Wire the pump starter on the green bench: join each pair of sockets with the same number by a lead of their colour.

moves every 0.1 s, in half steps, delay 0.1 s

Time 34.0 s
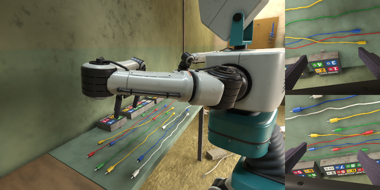C514 R554566516472591532417494444128e646507510 L475566447472590532435507424128e471507354

B500500437
L501500502500502500500 B500500432
B500500428
B500500425
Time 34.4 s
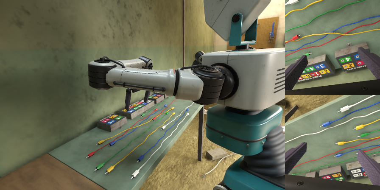C514 R582566523479590537407494463128e672507498 L491567472479591537420507440128e467507382

B500500422
B500500421
B500500420
B500500420
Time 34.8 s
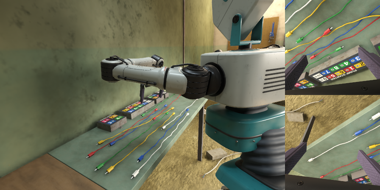C514 R617566524489590541401493487128e698507477 L516567496489591541408506461128e471507415

R502500501 B500500422
B500500424
R500500500 B500500427
L500500500500500500500 B500500430
